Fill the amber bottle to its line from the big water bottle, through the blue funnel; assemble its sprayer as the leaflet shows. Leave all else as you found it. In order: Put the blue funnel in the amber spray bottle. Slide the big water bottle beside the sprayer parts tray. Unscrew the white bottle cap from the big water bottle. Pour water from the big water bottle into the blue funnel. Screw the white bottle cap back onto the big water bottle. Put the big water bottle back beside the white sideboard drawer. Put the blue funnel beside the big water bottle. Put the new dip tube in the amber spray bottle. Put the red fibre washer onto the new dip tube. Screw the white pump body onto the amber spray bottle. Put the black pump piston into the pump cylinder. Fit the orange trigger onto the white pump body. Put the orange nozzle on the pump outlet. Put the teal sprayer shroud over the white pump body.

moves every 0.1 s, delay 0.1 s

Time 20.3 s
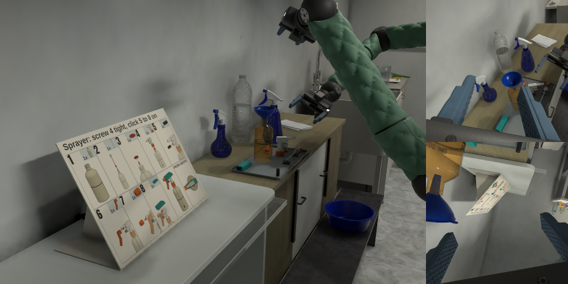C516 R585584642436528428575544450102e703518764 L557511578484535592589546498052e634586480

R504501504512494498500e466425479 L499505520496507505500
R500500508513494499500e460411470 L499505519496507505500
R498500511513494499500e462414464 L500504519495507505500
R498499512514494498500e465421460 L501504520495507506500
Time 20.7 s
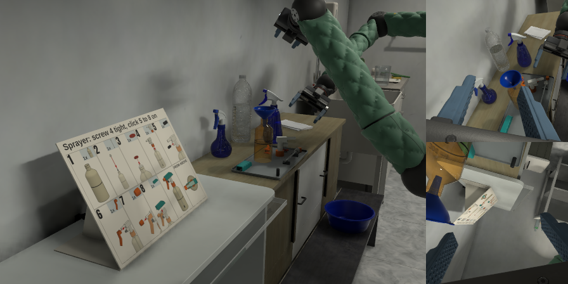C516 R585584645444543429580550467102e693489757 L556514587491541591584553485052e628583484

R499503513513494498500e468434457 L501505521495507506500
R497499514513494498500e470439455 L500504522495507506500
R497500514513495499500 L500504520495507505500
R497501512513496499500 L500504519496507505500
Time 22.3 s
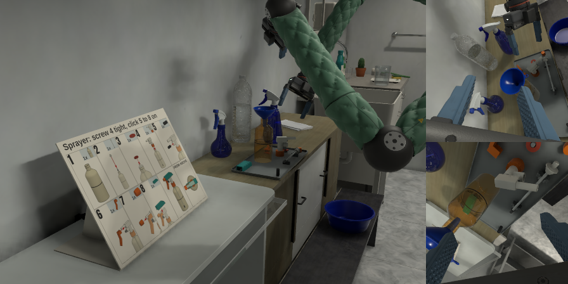C516 R578587665460583462585550519102e677446724 L553524615509560579553564445052e611573502

R497500511509499500500e493507495 L501502514497506505500
R497499511510498501500e493508496 L500503514497506505500
R496500511511498501500e492509495 L500503515496506505500
R493501513514498501500e489510493 L499504519495508505500
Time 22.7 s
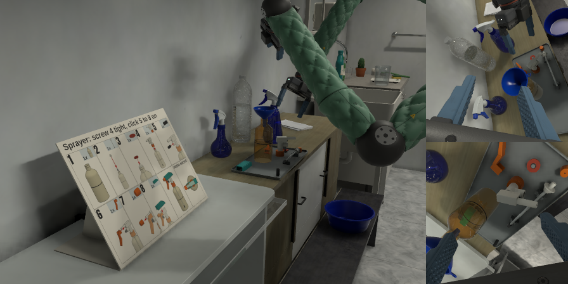C516 R576588669460587472584547528102e675444721 L553526621511565575544565438052e608571507

R492504515517498501500e487513492 L499506524495510507500
R490504515518498502500e486514490 L498507526494511508500
R490504515518498502500e486516491 L498507525494511508500
R489504517520498502500e484518489 L498507528493512508500
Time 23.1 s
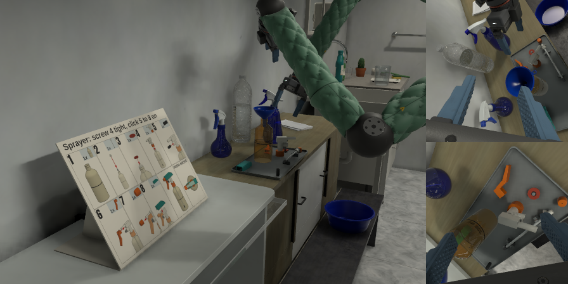C516 R572590674460591488583541539102e672444716 L552528629514570569531563429052e604568514

R484508520526499504500e479524484 L497510536491516511500
R479511523531499506500e474535483 L495512544489520513500
R473513526536499509500e471549486 L494515551486523515500
R470514529541500512500e470564490 L492517557484526516500
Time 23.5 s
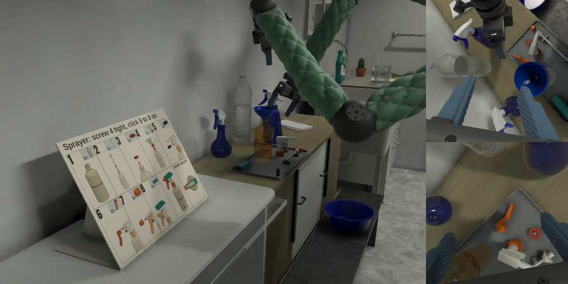C516 R564594684455586525579526555102e664454710 L549534646518582554500555416052e596558533

R468513529543501515500e470578491 L491518561482528517500
R468512528543502517500e472589490 L491518562482529517500
R474508522537502515500e479582490 L491517561481529516500
R484505514527501511500e486566491 L490517559481528516500
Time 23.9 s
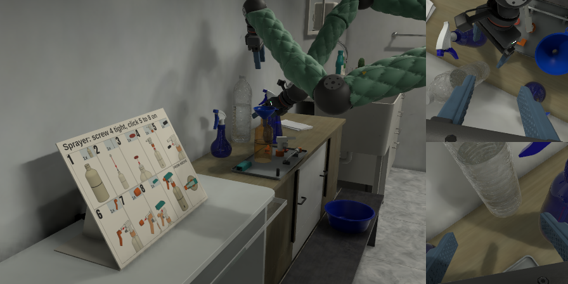C516 R550600695442549565577507563102e654483708 L545543671514596525455528415052e590542559

R492500508517500507500e491545492 L492512552483524514500
R499499504 L494508537488517510500e501461549
L497503520493510506500e501471529
L498499506
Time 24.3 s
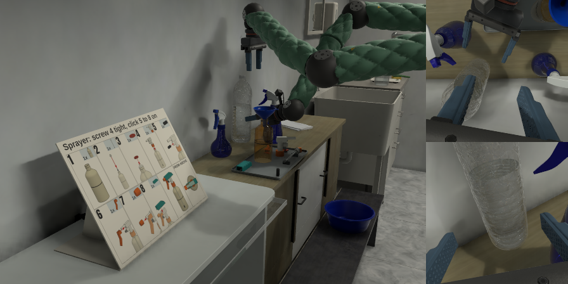C516 R546601698439530573577500564102e653491707 L542548689503600502430504429052e590530576

hold
hold
R501500501
hold
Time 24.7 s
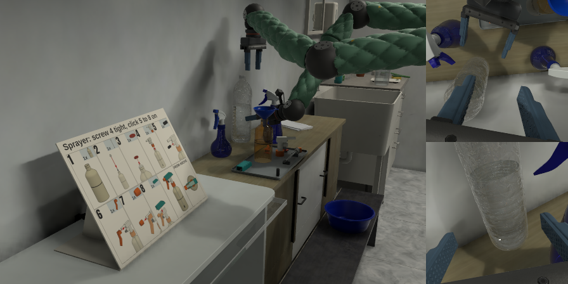C516 R546600698439530574577500564102e653491706 L541548690500600500427500431052e590527578

L503498502
L504497502
R502499501 L505497502
hold
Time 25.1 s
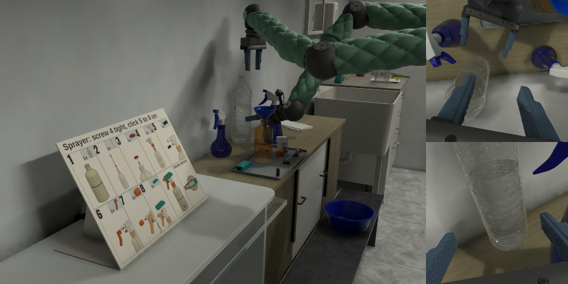C516 R546601698439530574577500564102e653491707 L541548691500600500428500431052e590527578

hold
R502498500
hold
R498499504500501501500e499518501
R490502513500502501500e501533508
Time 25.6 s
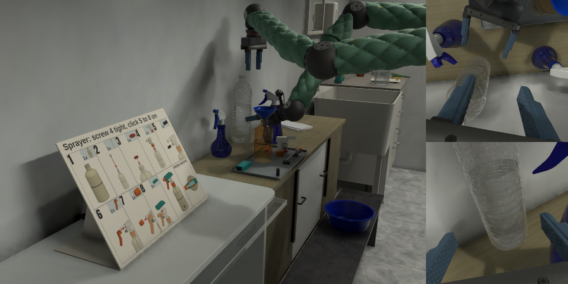C516 R546601698439530574577500564102e653492707 L542548691500600500428500431052e590527578

R484505521500503500500e501537507
R482506526500504500500
R483505523500503500500
R484504523500503501500
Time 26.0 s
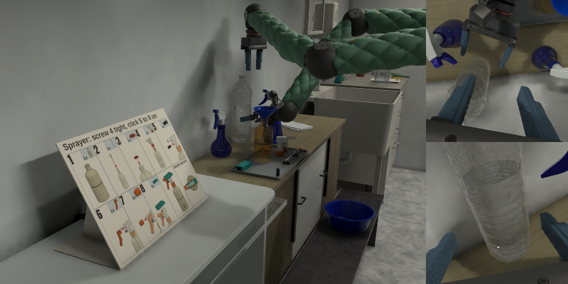C516 R539603707443530577580500560102e654501710 L542549691500600500428500431052e590527578

R486503523500503501496
R488502523
R489502522500501500500
R490502520
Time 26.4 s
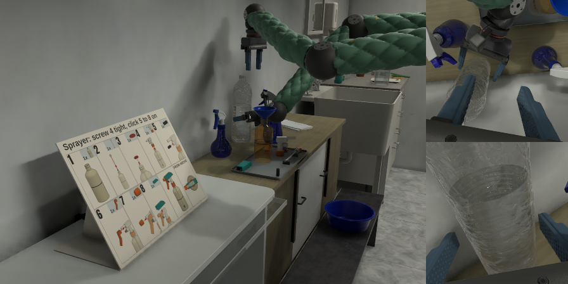C516 R533605716445529579582500557098e654506710 L542548691500600500428500431052e590527578

R492501514
R496499507
hold
hold
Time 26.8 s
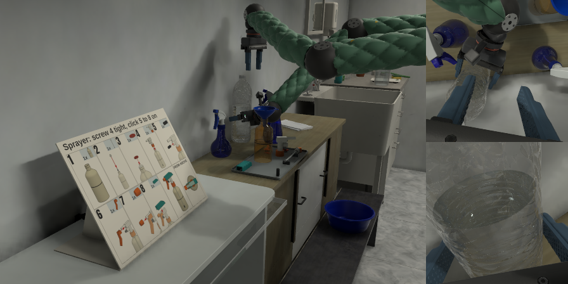C516 R530606721446529579582500557098e654508710 L542548691500600500428500431052e590527578

R502498500500500500460
R502499501500500500460
R502499501500500500460
R502499500500500500460e496512490
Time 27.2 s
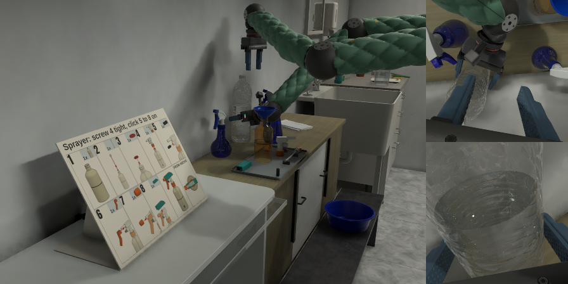C516 R530606721446529579582500557089e654508710 L542548691500600500428500431052e590527578

R502499499500500500490
R502499499500500500490
R502499499500500500490
R502499499500500500490
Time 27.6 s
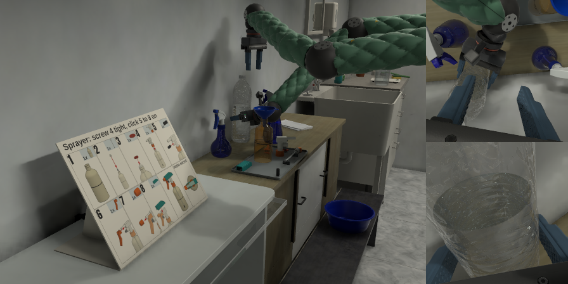C516 R530606721446529579582500557085e654508709 L542548691500600500428500431052e590527578

hold
hold
hold
hold
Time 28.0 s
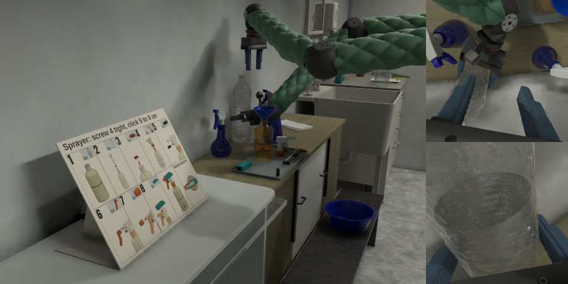C516 R530606721446529579582500557085e653508709 L542548691500600500428500431052e590527578

R502493495500499500500
R502488489500497500500
R503487479500493500500
R506487472500490501500
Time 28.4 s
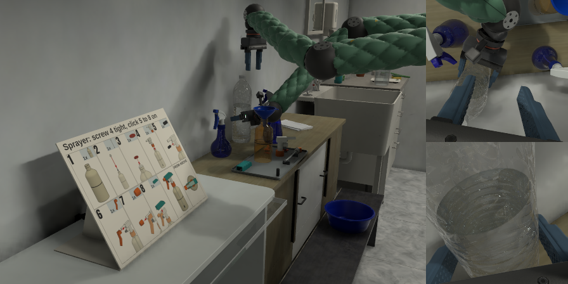C516 R530605718444530577581500559085e654504710 L541549691500600500428500431052e590527578

R510491467500488501500
R510493467501488501500
R511496470501489500500e497500495 Le503499511
R512499471500489500500e498500496
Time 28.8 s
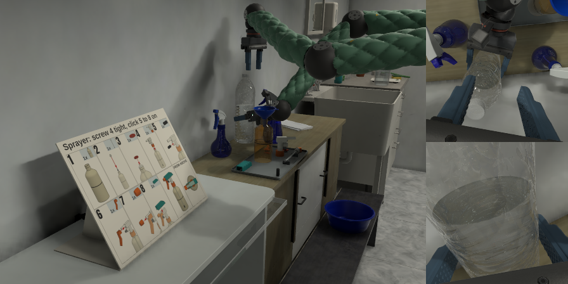C516 R533603705431529567570500572085e654499711 L542548691500600500428500431052e590527578

R511499475500490501500e499501497
R510500479500492501500
R509503486501494500500
R506503493501497500500
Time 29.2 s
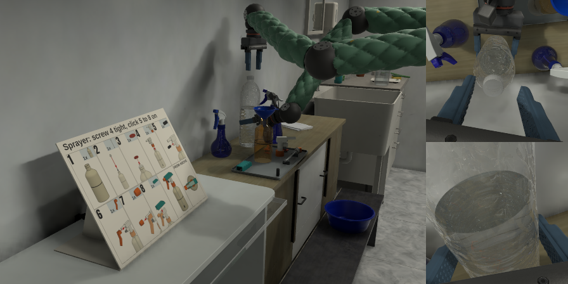C516 R537605695423530557560501580085e655496711 L542549691500600500428500431052e590527578

R504502498
R502499499
hold
hold
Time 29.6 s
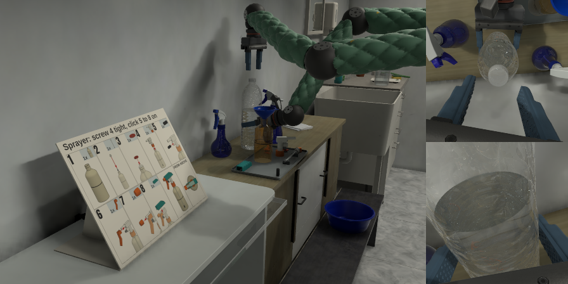C516 R538606694422529556558500581084e654497711 L542548691500600500428500431052e590527578

L500507501e502495507
L499516501500500501492e500492504
L498521500e499492504
L499521500e500495504
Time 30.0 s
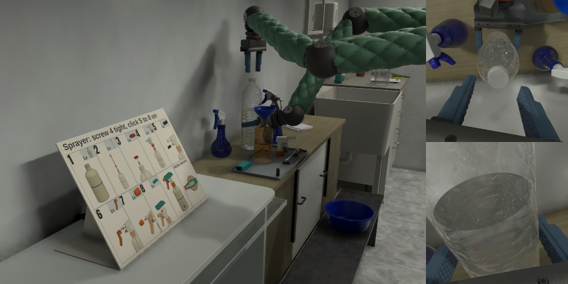C516 R538606694422529556558500581085e654497711 L541553691500600500427500431052e589525576

L500518500e501498506
L502514501e503504509
L503508501
hold
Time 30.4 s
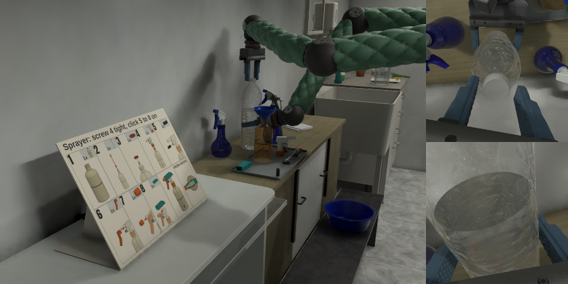C516 R538606694422529556558500581085e654497711 L540561691500600500428500431044e589525575

hold
L502498500500500500460
L502498500500500500460
L501498500500500500462
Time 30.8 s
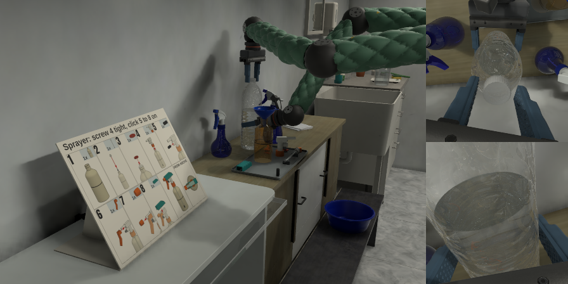C516 R538606694422529556558500581085e654497711 L540561691500600500428500431038e589525575

hold
hold
hold
hold
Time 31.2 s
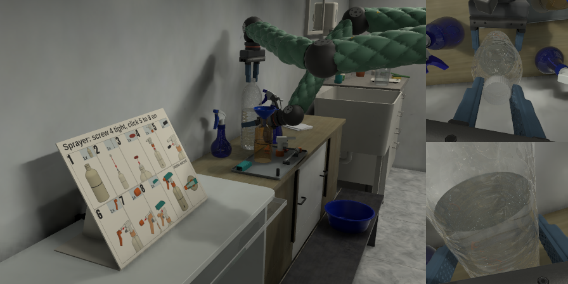C516 R537606693422529556558500581085e654497711 L540561691500600500428500431033e589525575

hold
hold
hold
L501498499
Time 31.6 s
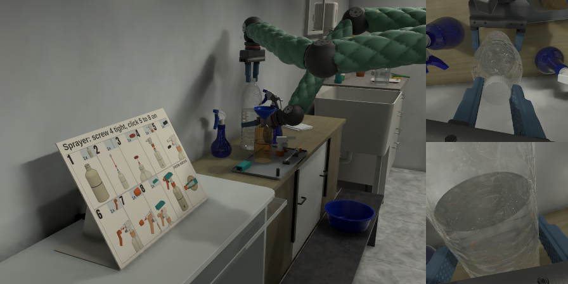C516 R537606694422529556558500581084e654497711 L540561691500600500428500431033e589525575

hold
hold
hold
L502498500499478500500
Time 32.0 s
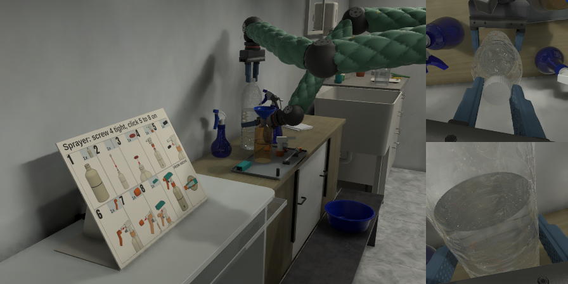C516 R537606693422529556558499581085e654497711 L540561691500600500428500431033e589525574

L502498500499456500500
L502498500500444500500
L501497500500443500500e505509515
L501497500500442500500
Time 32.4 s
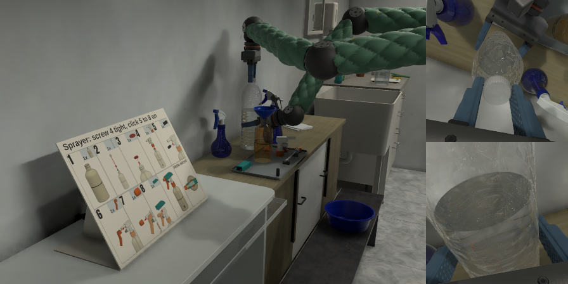C516 R537606693422529555558500582085e654497711 L540561691500600500478500402033e589526575

L502497500500444501500
L502497500500443501500e506511515
L502497500500444500500
L501497500500443501500
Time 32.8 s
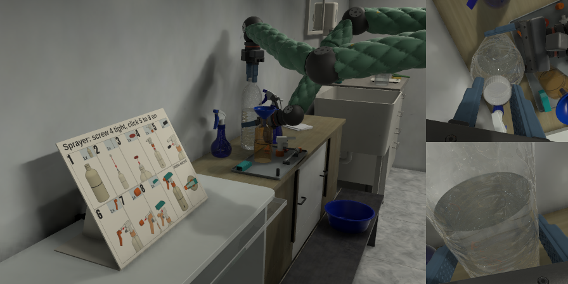C516 R537606693422529556558500581085e654497711 L540561691500600500562500422033e591532577

L501497500500443501500
L502497501500444501500e507510516
L502498501500445501500
L502498501500445501500e508512517
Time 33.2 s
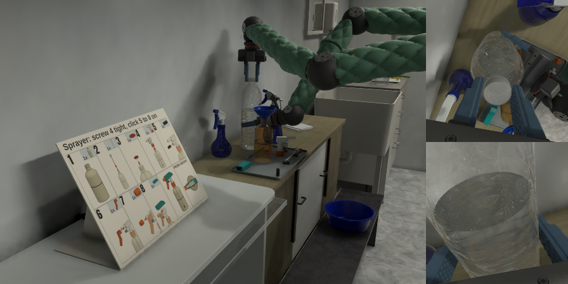C516 R537606694422529556558500581085e654497711 L540561691501600500598499481033e592535578

L501497500500444501500
L501497500500443501500
R502498500500500501500 L501498500500444501500e508510517
L501498501500443501500
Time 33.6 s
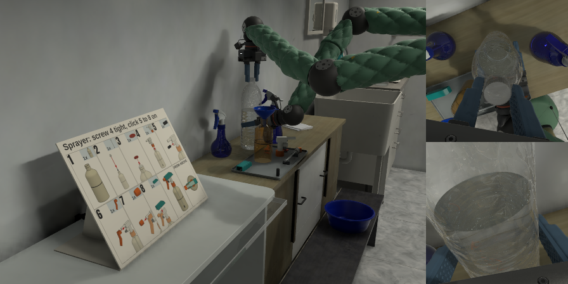C516 R537606693422530556558500581085e654497711 L540560691501600500582499557033e594540581

L501498501499444501500
L501498500499444501500e509509518
L501498500500444502500
L501498500499445502500
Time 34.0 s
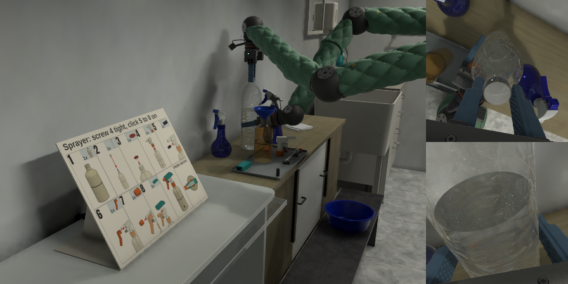C516 R537606693422530555558499582085e654497711 L540560691501600501507499600033e598547586

L500498500499443501500e511508521
L501498500499443501500
L501498500499444501500
L501498500499444501500e505500513
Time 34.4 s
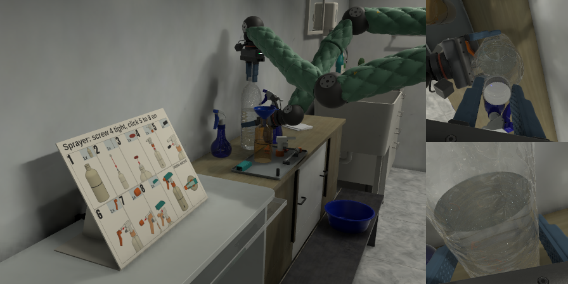C516 R537606693422529556558499582085e654497710 L540560691500600501433500574033e602553591

L501498500499445501500e501495509
L501498499499445501500e499493506
L501498499500447501500e499493506
L501498499500466500500
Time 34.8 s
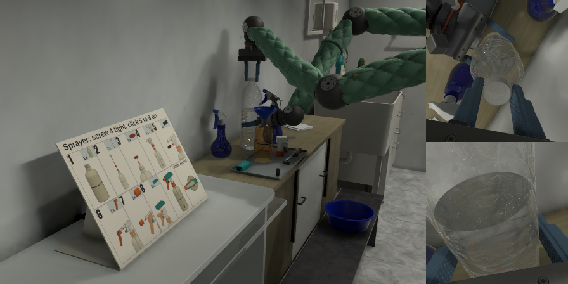C516 R537606693422529556558499581085e654497711 L540560691500600500400500506033e602553591

L501498500499486500510
L501498500
hold
hold
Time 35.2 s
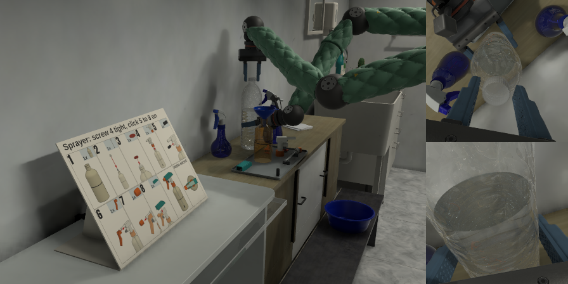C516 R538606694422529556558500581085e654497711 L540560691500600500400500493043e602553591

L502498500500504501500e497491503
L502498501500521501500e486475489
L502497501500541500500e475454476
L501497499500551499500e472441474
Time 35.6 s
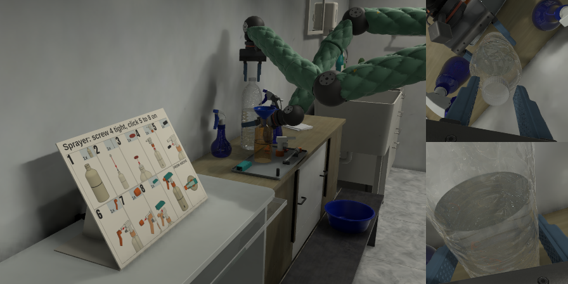C516 R538606694422529556558500581084e654497711 L540560692499600499402499522043e597545584

L500497498500553499500e481451483
L500497499500554499500
L502498501501551499500
L503498501501532500500
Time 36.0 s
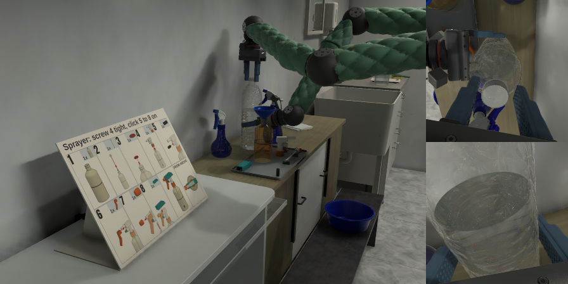C516 R538606694422529556558500581084e655497711 L540560691500600499436501577043e591532578

L502498500501513500460
L502498500500502500460
L502499500500500500460
L502498500500500500490
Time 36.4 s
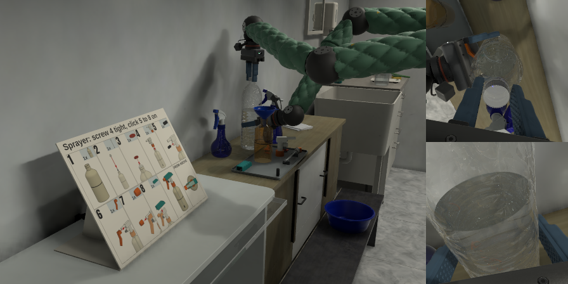C516 R538606694422529556558500581084e654497711 L540560691500600500453500588032e590530576

L502498500500496500490
L502498501500479500490
L502498501500460500500
L502498501500449500500
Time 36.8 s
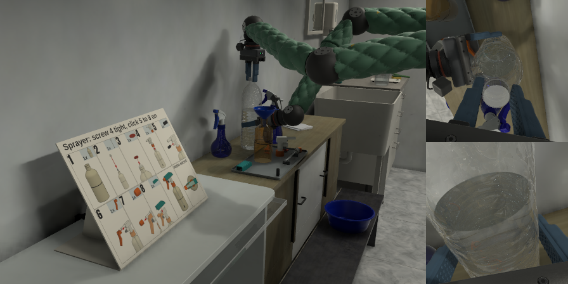C516 R537606694422529556558500581084e654497711 L540560691500600500430500572032e591532577

R502498500 L502498501500446501500
L502498501500446501500
L502497501500449501500
L502489501500469500500
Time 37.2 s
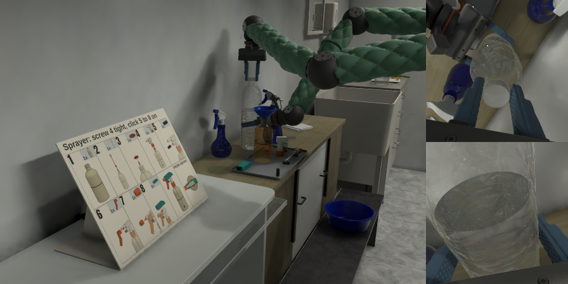C516 R537606694422529556558500581084e654497711 L540560691500600499400500505032e592535579

L501481501501488500500
L501482501
hold
hold
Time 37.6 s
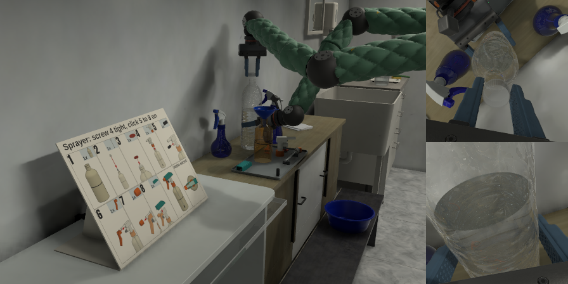C516 R538606693422529556558500581084e654497711 L540555691500600500400500494032e592534579

hold
L505488495501505502500
L510478488504511504500
L518472473509524508500e494510461
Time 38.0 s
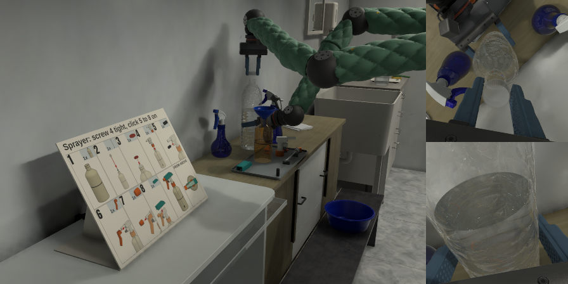C516 R538606693422529556558500581084e654497711 L541552690498600501400498498032e591533578

L526473460513536511500e494518438
L530474453515541513500
R501496499 L531476453515543514500
R502484500 L530485458514542516500
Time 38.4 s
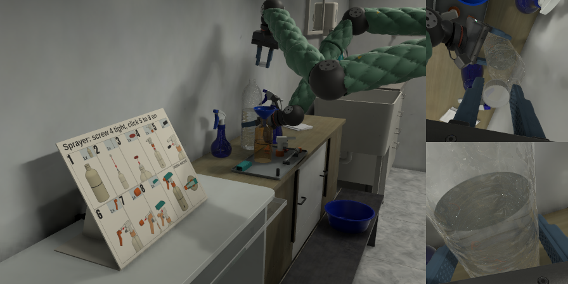C516 R538606693422529556558500581084e654497711 L551542674487596523412478543032e588538553

R503471501500500499500e501487501 L528495461513542519500
R508465499502500497500e501480500 L527509465512540521500
R516471494504501494500 L524520468512538523500
R527481490506501490500e503494505 L521534471512537527500
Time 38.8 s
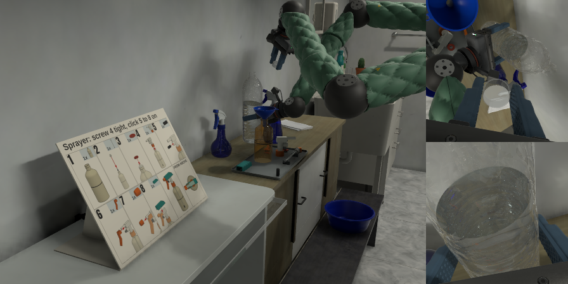C516 R540598693423532556558497581084e656490712 L561542658483586548458449575032e592545522

R533487487508501486500e503496505 L519544473512536530500
R537493486509501483500e500493498 L518552476511533533500
R538492485509502483500e499495497 L517553476511531535500
R540493484509502483500e500502501 L517555476511528537500
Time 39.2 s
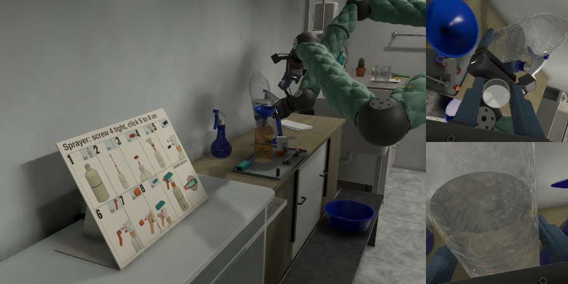C516 R553594687432541561556475579085e658483714 L568561647479568571522433571032e605555493

R539493485509502483500 L517553476510525538500
R539493485509501483500e497499494 L518555476509523540500
R539493484509501483500e498506498 L517553475509520542500e528499462
R539493485509502483500e497507497 L517552476510518542500
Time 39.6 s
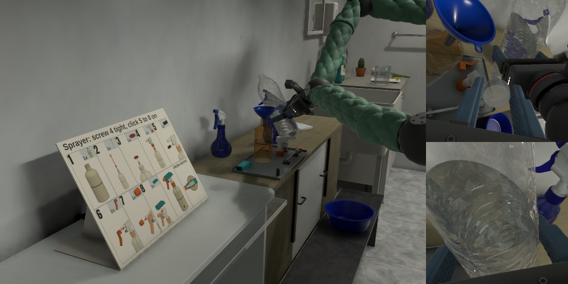C516 R569593681445548568549453573085e658479715 L574583637476544587576453545032e621559470

R539493485509502483500e494500489 L518550477510517541500
R538492484509501483500e492494482 L516539482508513532500
R538492485510501482500e491494479 L512527487505509522500
R536491486509502483500 L507512494502505511500
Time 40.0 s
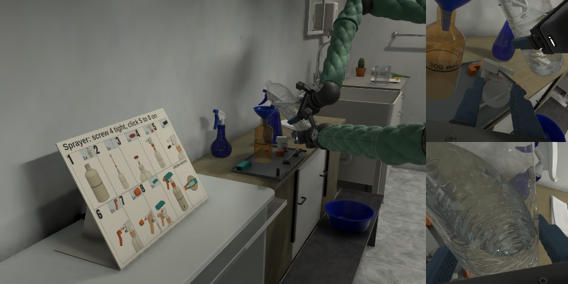C516 R586591673461552576534431564085e657476711 L580603627479519596598497522032e629557459

R531490488509501484500 L504502499501502504500
R522490492508501486500
R513490495507501487500
R506491497505500489500
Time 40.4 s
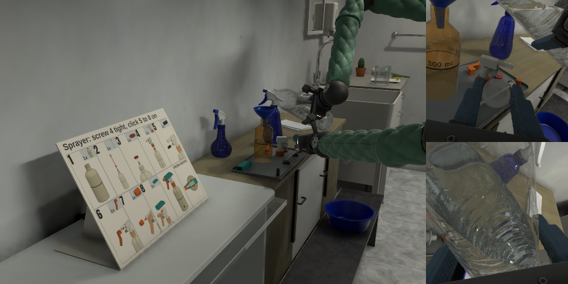C516 R595589670471551581521421557085e656474707 L581604627480517597598500520032e628556459

R502490499505500489500
R502489500505500491500
R503488500504500493500
R504488500503500494500
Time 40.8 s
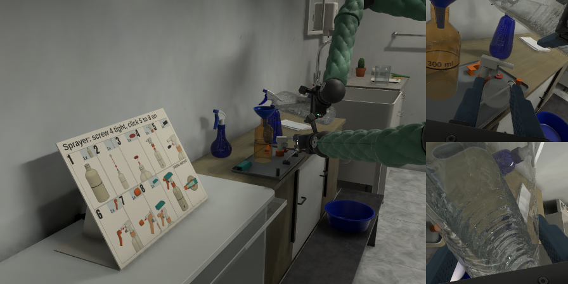C516 R595586669479549585508415552085e654472703 L581604627480517597598500520032e628556459

R504489501503500495500
hold
R502495500501500499500
hold
